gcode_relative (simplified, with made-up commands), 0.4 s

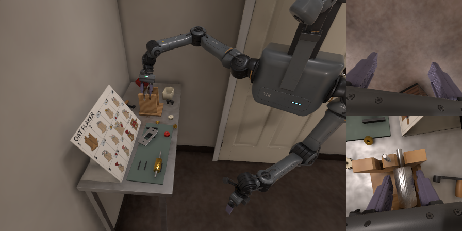R 282 -728 982, 42 15 -90, 50 -86 9, 44. L 461 -9 655, 2 -4 -100, -95 30 -3, 94. Base. Camera 1031 -9 1623, -65 -44 -63, -56 83 0

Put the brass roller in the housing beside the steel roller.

T1 G91 G1 X-5.5 Y-2.7 Z11.3
